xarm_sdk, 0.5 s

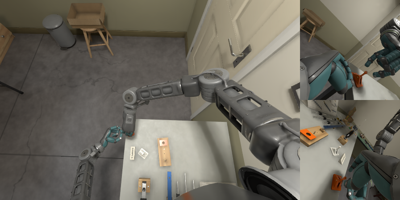R 371 11 71, -2 27 -96, -85 50 16, 17, tips 15 25 124, 15 69 125, 7 44 73, -10 40 66. L 387 53 10, -36 -91 -20, -93 35 5, 0, tips 18 -38 106, 19 -54 108, 7 -44 65, -10 -42 58. Base. Camera 208 -28 844, 31 -18 -93, -50 -87 0
right.set_servo_cartesian([370.7, 10.8, 70.6, 170.8, 12.8, -122.4])
right.set_gripper_position(153)
right.move_thumb(14.9, 24.6, 124.4)
right.move_index(15.3, 69.4, 125.3)
right.move_middle(6.6, 44.3, 73.0)
right.move_ring(-9.9, 39.8, 65.6)
left.set_servo_cartesian([386.6, 52.5, 9.8, 167.4, -78.1, -98.5])
left.set_gripper_position(0)
left.move_thumb(18.2, -38.2, 106.2)
left.move_index(19.2, -53.7, 107.9)
left.move_middle(6.8, -44.2, 64.7)
left.move_ring(-10.0, -41.9, 57.6)
base.move(0.0, 0.0, 0.0)

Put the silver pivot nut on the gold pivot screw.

right.set_servo_cartesian([369.9, 10.8, 69.1, 164.6, 11.3, -144.3])
right.set_gripper_position(154)
right.move_thumb(14.8, 25.0, 124.5)
right.move_index(14.8, 68.6, 125.5)
right.move_middle(6.6, 43.3, 73.8)
right.move_ring(-9.9, 39.8, 65.8)
left.set_servo_cartesian([386.8, 52.5, 9.8, 167.0, -78.0, -98.1])
left.move_thumb(18.6, -41.7, 104.4)
left.move_index(19.8, -50.1, 105.9)
left.move_middle(6.7, -44.1, 65.1)
left.move_ring(-10.0, -41.1, 58.3)
